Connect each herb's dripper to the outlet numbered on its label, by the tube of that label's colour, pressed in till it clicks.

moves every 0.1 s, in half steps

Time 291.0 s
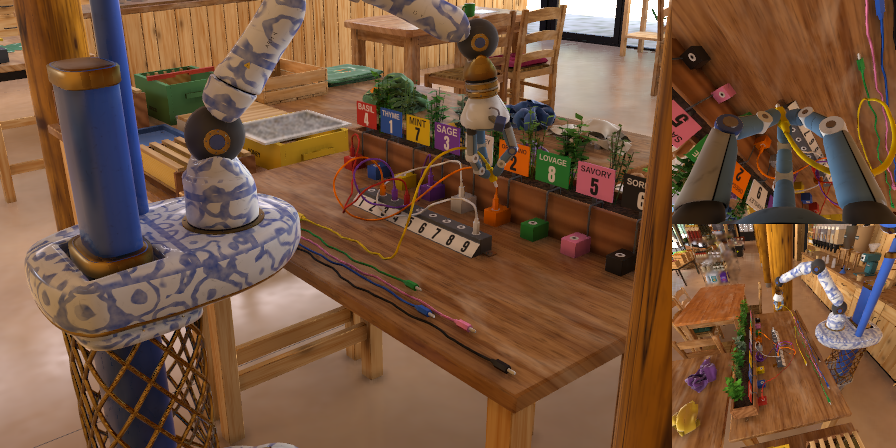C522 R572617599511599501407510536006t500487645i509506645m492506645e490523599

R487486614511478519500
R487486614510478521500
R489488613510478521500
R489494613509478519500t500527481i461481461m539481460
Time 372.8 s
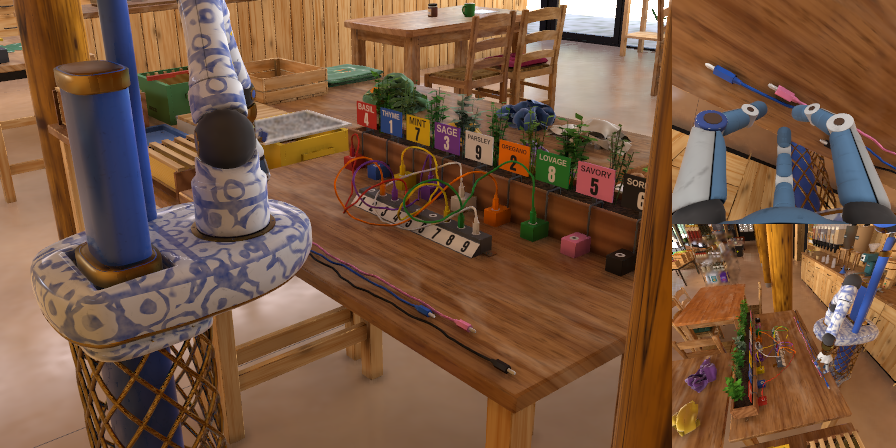C522 R442657690500600508559506419030t500470646i517509647m484510647e432531636

R513508497526500488500
R514510498528500486500
R514510498529500488500
R514510498531500487500
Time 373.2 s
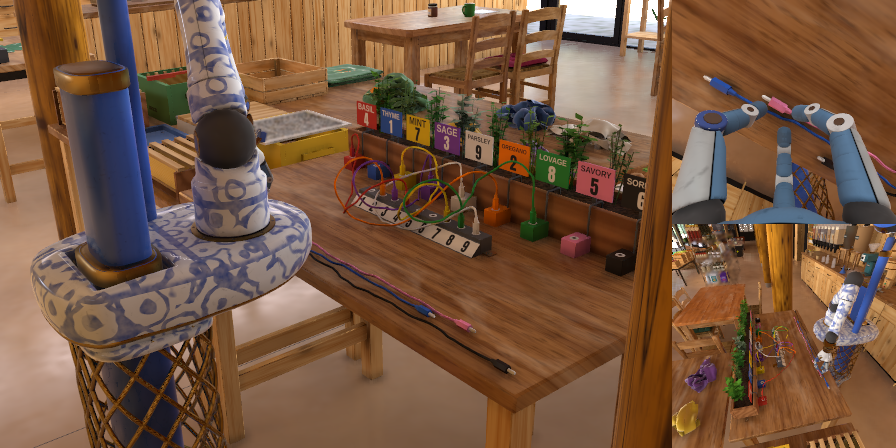C522 R445659690508596525560516421030t500470646i517509647m484510647e431528633

R516510497528500486500
R511510498525500489500
R509516498515500493500
R503524497
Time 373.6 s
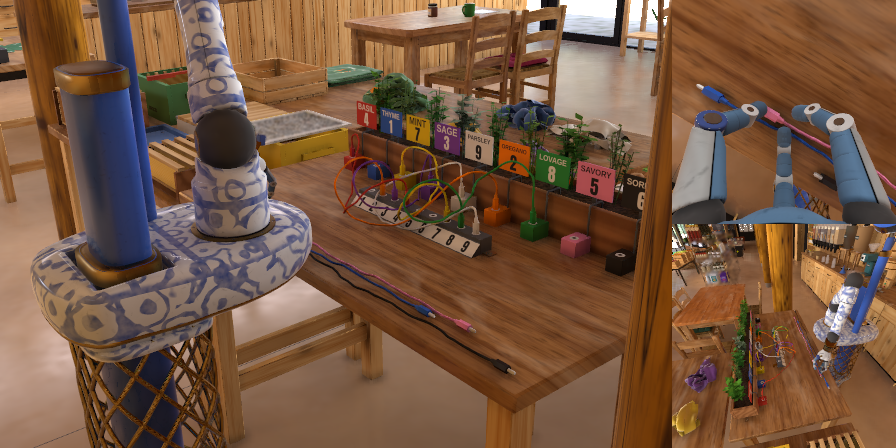C522 R448662690515590541561524425030t500470646i517509647m484510647e431529634

R499524498
R496520498
R492510494
R485504489
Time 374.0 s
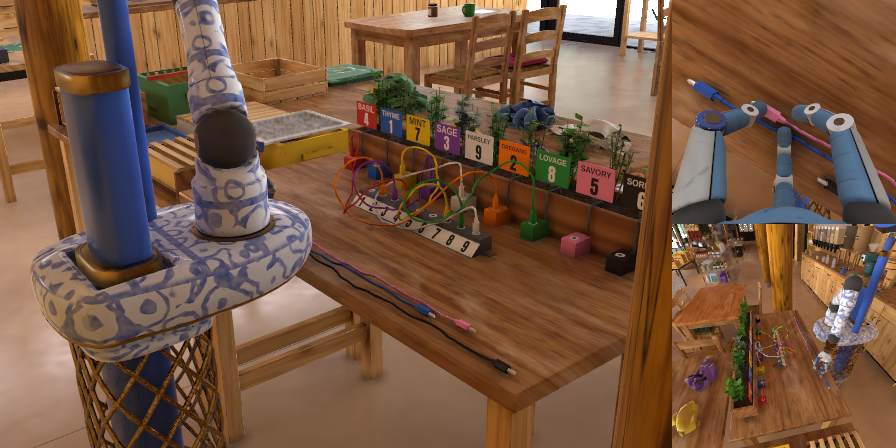C522 R446665689515590541561524425030t500470646i517509647m484510647e430532637

R480500486
R480498483
R488488489
R499476498498500501500
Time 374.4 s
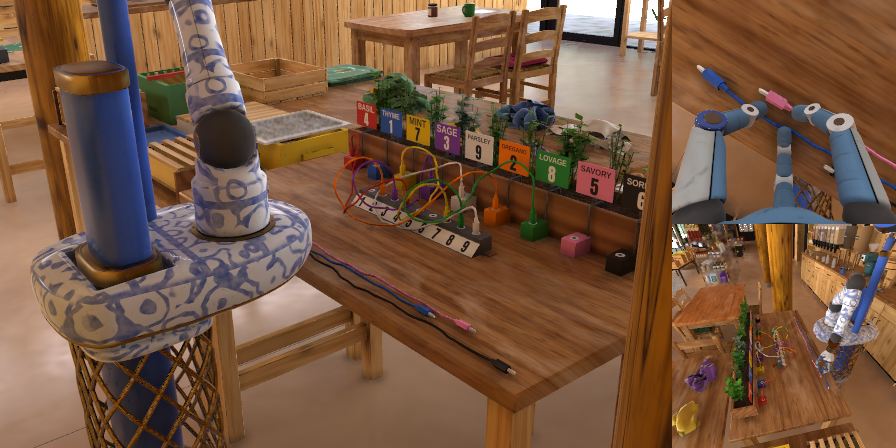C522 R443664687515590541561524425030t500470646i517509647m484510647e427531635

R507468508485500507500
R508468512472500514500
R502472514465500515500
R493478514463500516500
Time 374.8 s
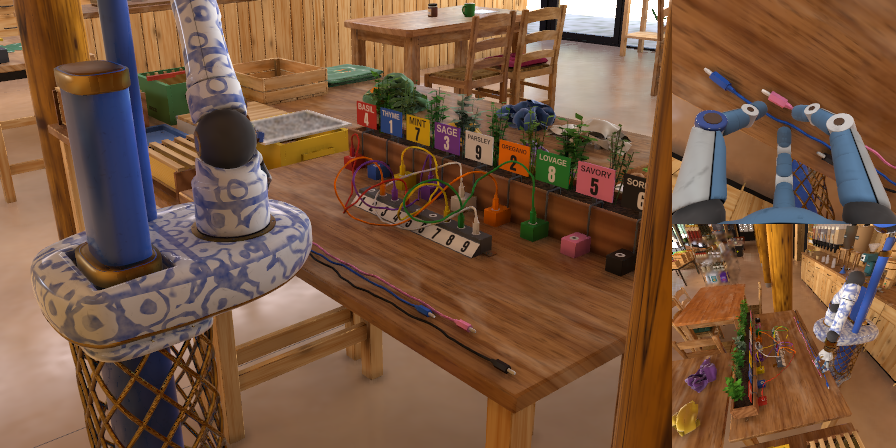C522 R443658689507597523560514421030t500470646i517509647m484510647e429528632

R486484515463500516500e513516524
R488492513465500515500e516524531
R494496508477500510500e510520523
hold
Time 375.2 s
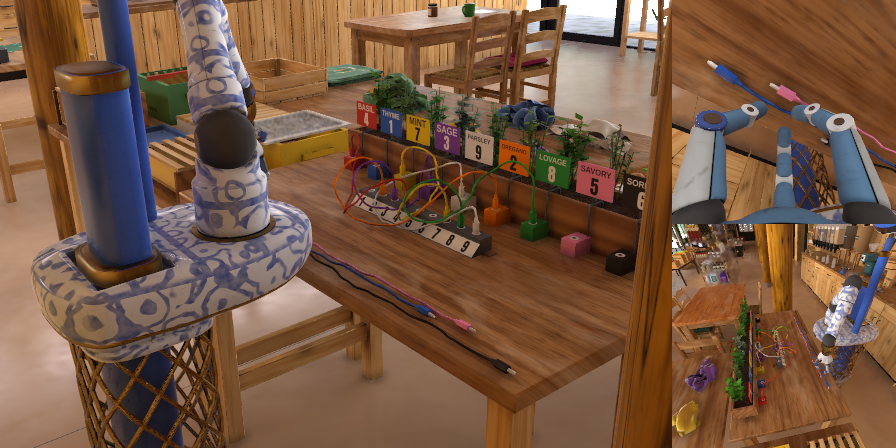C522 R441656690498600503559503419030t500470646i517509647m484510647e431532636

hold
hold
R505516506
R511532509
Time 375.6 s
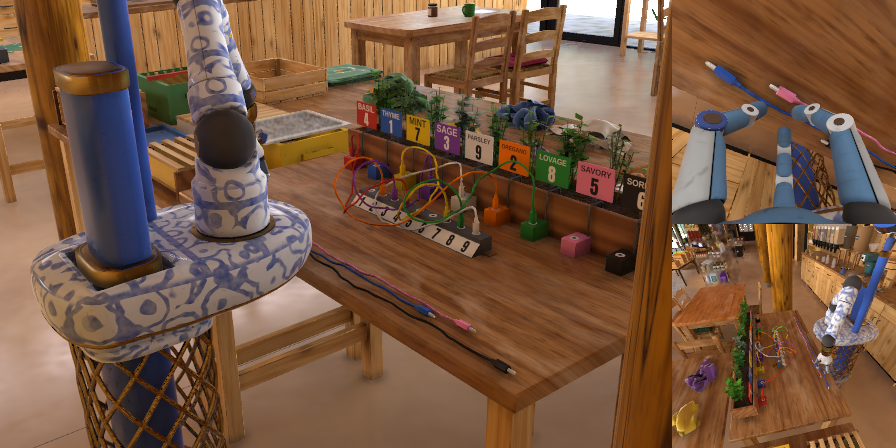C522 R442658691498600503559503419030t500470646i517509647m484510647e431532637

R515538511
R515536508
R510530505
R504522502
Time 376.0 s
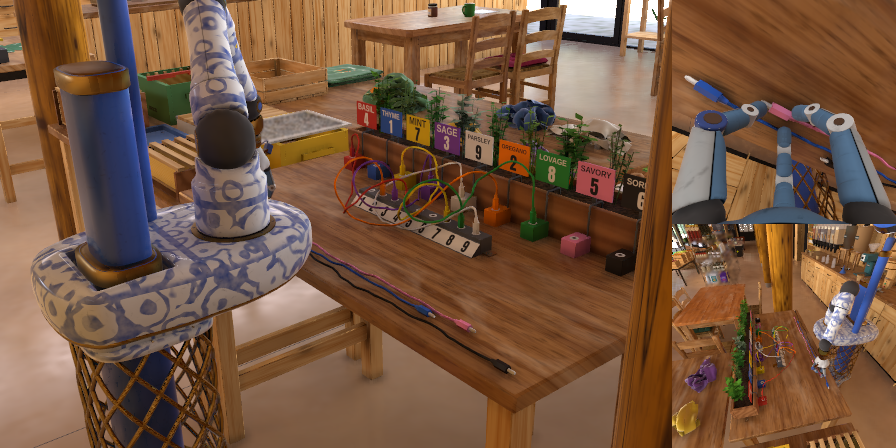C522 R444665692498600503559503419030t500470646i517509647m484510647e433538643

R500514500
R500512500
R500512500t500501500
R500510500
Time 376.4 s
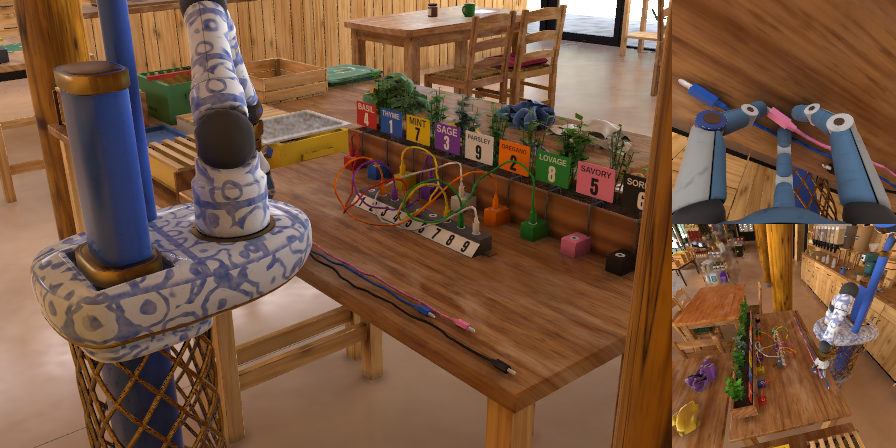C522 R444668693498600503559504419029t500470646i517509647m484510647e433539644

Rt500502501
hold
Rm499499500
hold
Ri497498500m503498500
hold
Ri497498500
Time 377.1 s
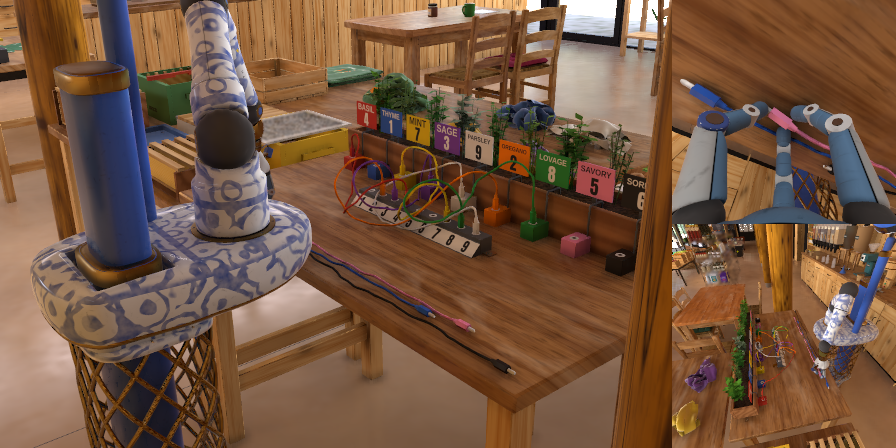C522 R444668693498600504559505419026t500471647i515508647m485508647e434539644

Ri497498500m503499500
Rm502499500
hold
Ri496499499m503499499
Ri495499498
Ri494498497m505498498
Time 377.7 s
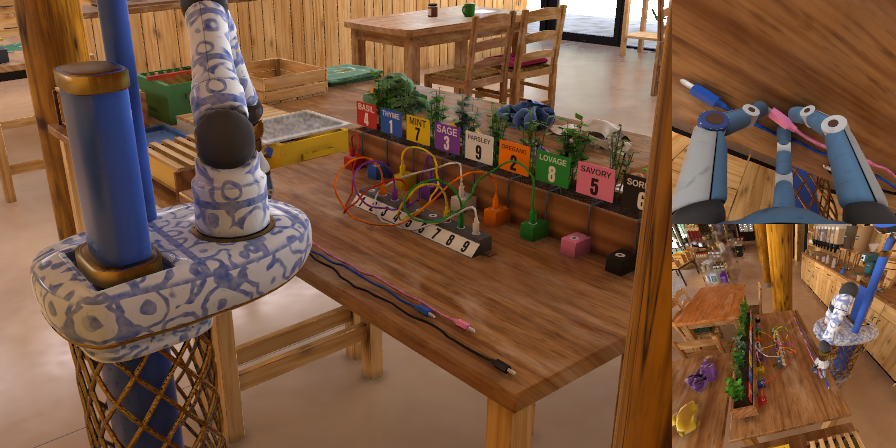C522 R444668693498600504559505419023t500471647i512507647m487507647e434539644

Ri494498497m506498498
Ri493498497m507497497
hold
hold
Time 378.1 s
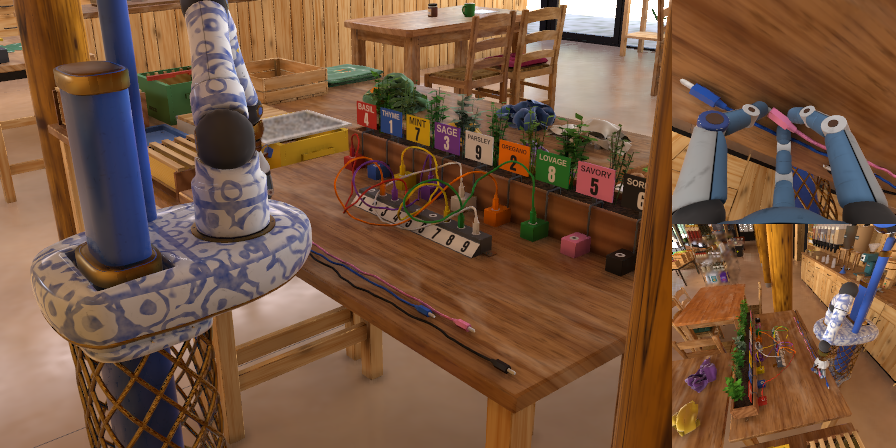C522 R444668693498600504559505419022t500471647i512507647m488507647e434539644

R503506495509500508500
R505504493521500519500
R506504492528500523500i500499500
R505502493530500522500i500501501m504500499
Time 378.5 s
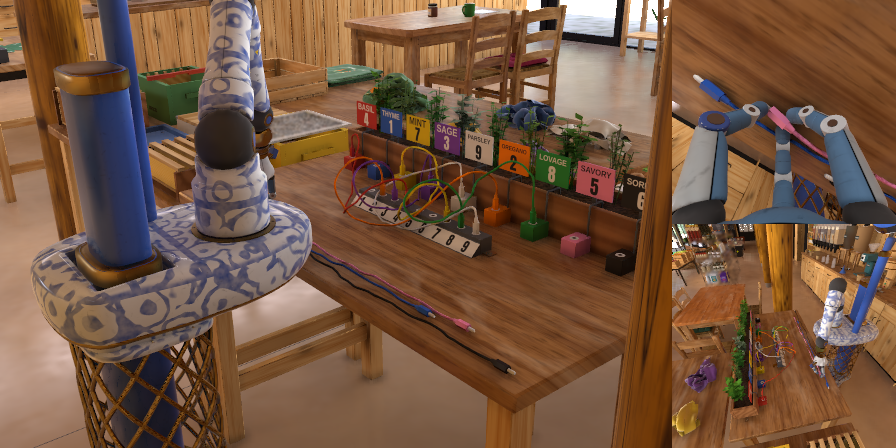C522 R444668692486597520557524422020t500471647i511505646m489505646e449535643

R503502492528500520500
R505502493528500523500i500502501m503501500
R505500496529500525500m502502500
R504498499532500525500
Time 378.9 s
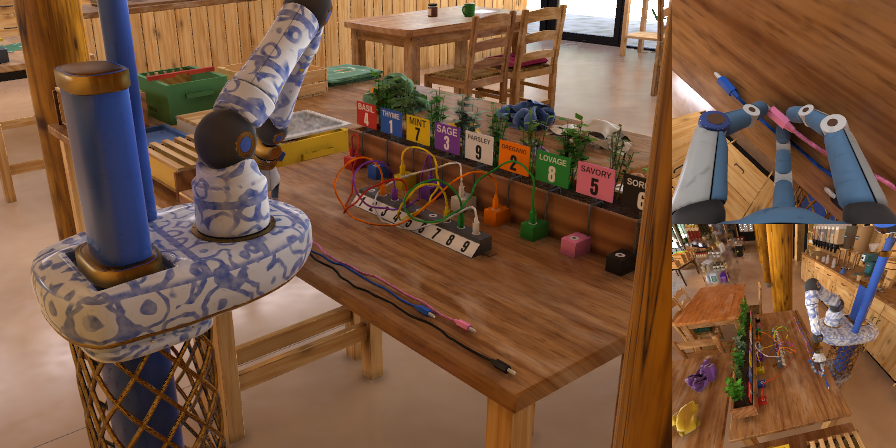C522 R445668691472588539552548429021t500471648i512505646m489506646e486541636

R504496499532500525500
R504496499532500525500
R503496497532500525500i499500500
R503498497532500525500
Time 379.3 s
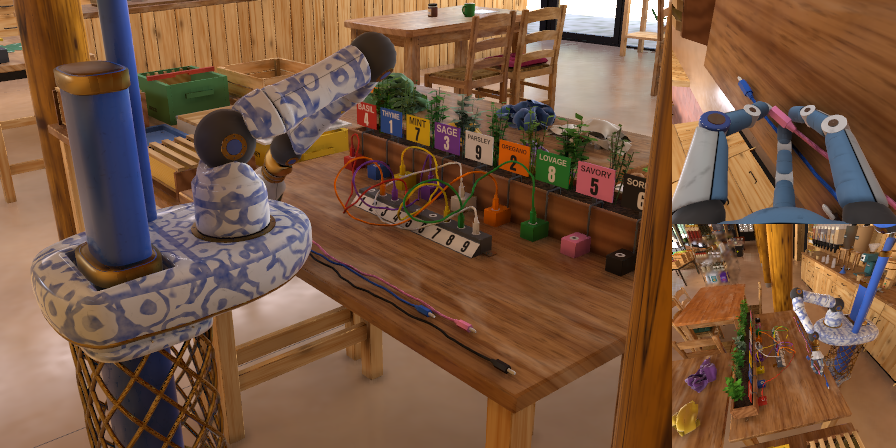C522 R445667691459571556542570442021t500471647i513507647m489507646e517565621

R505498496532500525500i499499500
R505498496531500523500i500499500m501499500
R502498496520500514500
R500500500i500501500m501500499
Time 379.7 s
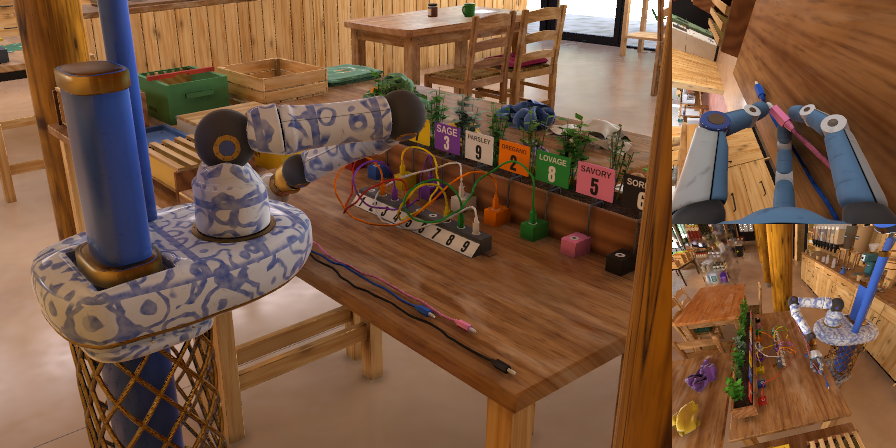C522 R446666691451555567532583455021t500471647i514506648m490507647e530590604

R498502501501500502500
hold
Rm501500500
hold
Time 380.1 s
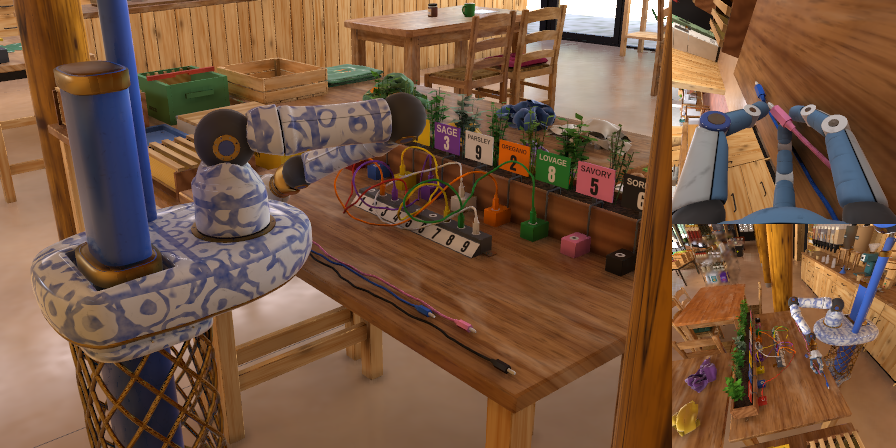C522 R446666691451555568532584456022t500471647i514507648m490507646e530591603

Rt500505499i495498499m500499501
Rt500507499i493497498m503497500
Ri497499499m499499500
Rt500505500
